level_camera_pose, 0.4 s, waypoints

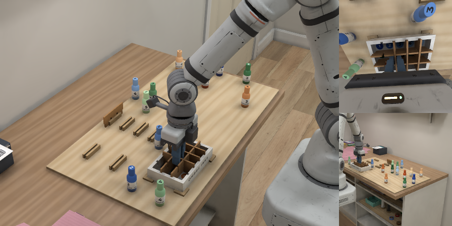R 48 841 985, 0 100 0, 51 0 86, 8. Camera 894, 2 58 82, 100 -3 0
R512710496500600500551500586008

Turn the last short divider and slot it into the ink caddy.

R511700498500600500544500590009
